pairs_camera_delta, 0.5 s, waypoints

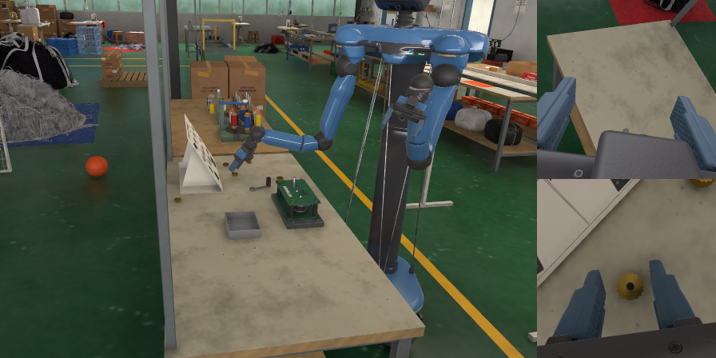R -168 -58 2217, -52 67 53, 44 -33 84, 44. L 424 -159 1456, -48 75 -45, -88 -40 26, 94. Base. Camera 1621, 3 -93 -37

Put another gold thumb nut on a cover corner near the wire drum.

R: position x=-1 y=+24 z=+9 rotation rx=+0.0 ry=-0.1 rz=+0.1 | L: position x=+0 y=+1 z=+0 | base forward=+0 left=+0 turn_left=+0.0
